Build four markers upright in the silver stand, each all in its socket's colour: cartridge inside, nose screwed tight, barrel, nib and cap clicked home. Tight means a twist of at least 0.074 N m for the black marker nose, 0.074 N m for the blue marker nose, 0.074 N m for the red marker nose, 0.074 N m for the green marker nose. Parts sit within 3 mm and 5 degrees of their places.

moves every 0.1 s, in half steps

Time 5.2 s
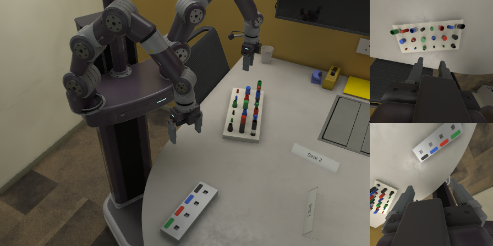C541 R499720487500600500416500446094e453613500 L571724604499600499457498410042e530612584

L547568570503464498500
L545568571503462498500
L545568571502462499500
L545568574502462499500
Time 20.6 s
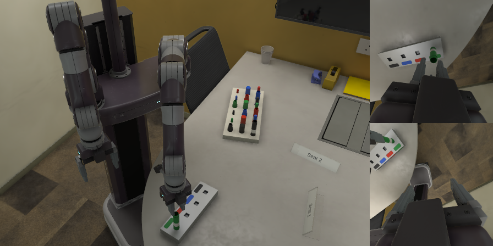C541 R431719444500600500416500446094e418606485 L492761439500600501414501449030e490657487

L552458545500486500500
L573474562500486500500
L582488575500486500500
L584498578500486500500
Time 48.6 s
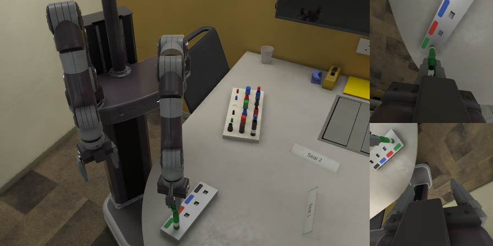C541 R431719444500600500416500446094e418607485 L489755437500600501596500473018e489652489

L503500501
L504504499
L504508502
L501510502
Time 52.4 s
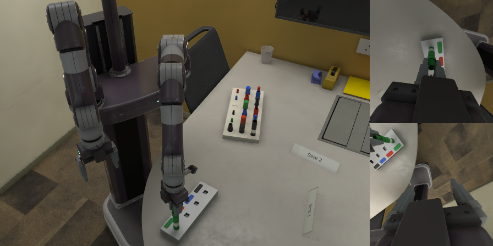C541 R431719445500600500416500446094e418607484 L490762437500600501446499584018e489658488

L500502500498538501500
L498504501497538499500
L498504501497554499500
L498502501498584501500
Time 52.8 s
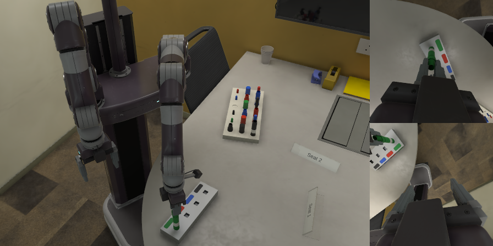C541 R431719445500600500416500446094e418607484 L490762437501600501475499597018e489658488

L500502500498606501500
L501504502498614501500
L499504503498598501500
L499502503498568501500
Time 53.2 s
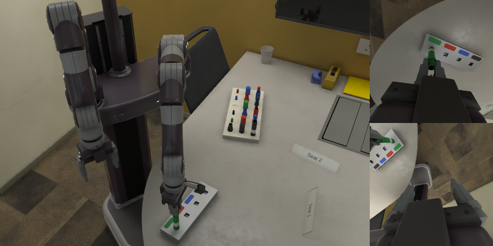C541 R431719445500600500416500446094e418607484 L490762437501600501547499588018e489658488

L498502501498546501500
L498504501500540500500
L499504503500540500500
L499504503499538503500
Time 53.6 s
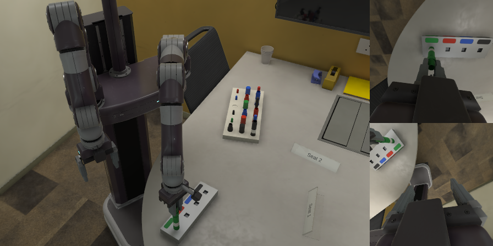C541 R431719445500600500416500446094e418607485 L490762437501600501572499569018e489658488

L499504503499554503500
L499504503498584501500
L499504503498582501500
L499504503500544500500
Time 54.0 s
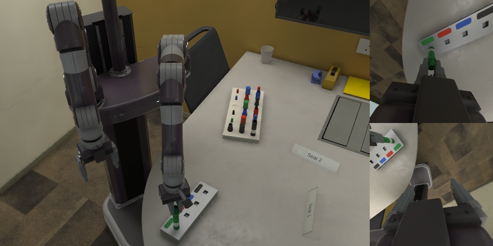C541 R431719445500600500416500446094e418607484 L490762437501600500596499527018e489658488

hold
hold
hold
L501500504498502501510
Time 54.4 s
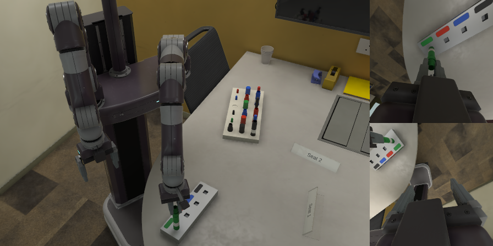C541 R431719445500600500416500446094e418607484 L490762437501600501598499522019e489658488

L501498504498494501509
L501496502500454500500
L501496502500412500500
L499496503498390501500
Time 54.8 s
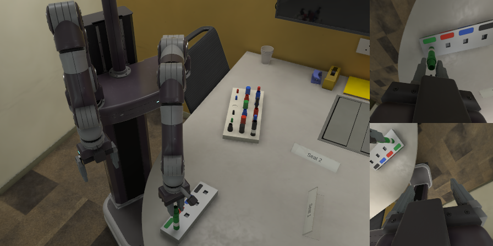C541 R431719444500600500416500446094e418607485 L490762437500600501580499560027e489658488

L499498503498386501500
L499498503500386500500
L501498502500386500500
L501498502500386500500
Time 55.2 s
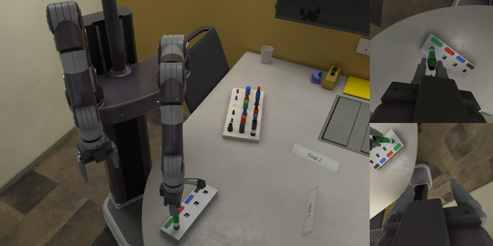C541 R431719444500600500416500446094e418607485 L490762437500600500510500600027e489658488

L501498504500386500500
L501498504500384500500
L499498503500386500500
L501498502500386500500
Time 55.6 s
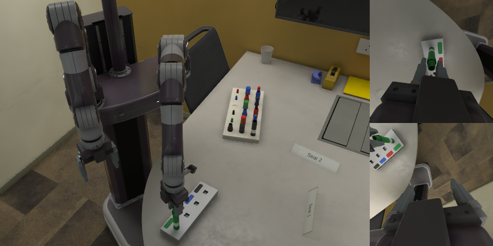C541 R431719444500600500416500446094e418607485 L490762437500600501433500574027e489658488

L499498503500386500500
L499500503500386500500
L501498502498386501500
L502498503498386501500
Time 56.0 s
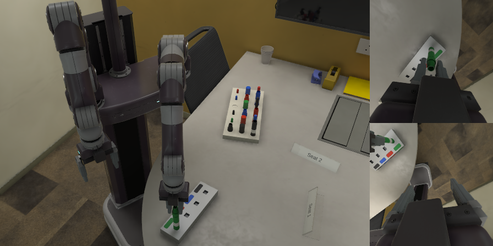C541 R431719444500600500416500446094e418607485 L490762437500600500400500500027e489658488

L502498503500386500500
L499498503500384500500
L498498501500384500500
L499498503500386500500
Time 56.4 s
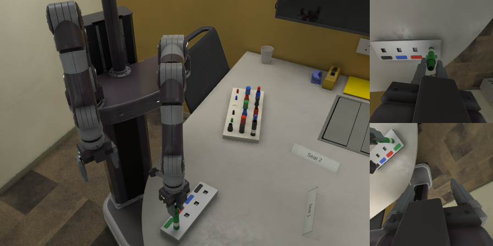C541 R431719444500600500416500446094e418607485 L490762437500600501434501425027e489658488

L501498502500386500500
L501498502499386498500
L501498502497386499500
L499498503498386501500
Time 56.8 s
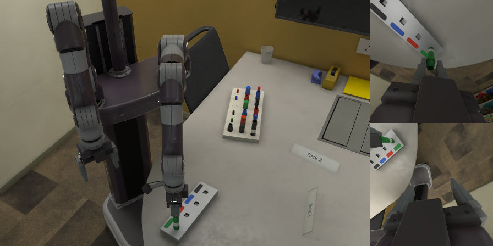C541 R431719444500600500416500446094e418607485 L490762437500600500510500401027e489658488

L501498504500386500500
L501498504500386500500
L501498502500386500500
L501498502500386500500
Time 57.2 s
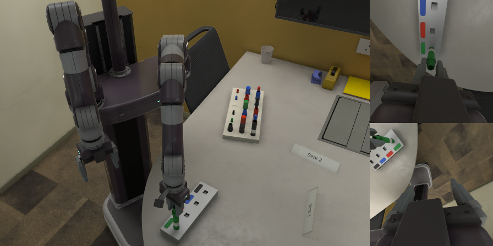C541 R431719444500600500416500446094e418607485 L490762437500600501581501441027e489658488

L499498503499392498500
L499498503499432498500
L499498503500474500500
hold
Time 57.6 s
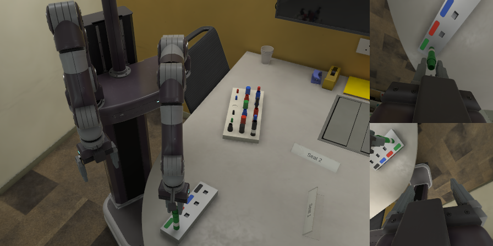C541 R431719444500600500416500446094e418607485 L490762437500600501598500479027e489658488

L502498503498500501473
hold
hold
hold
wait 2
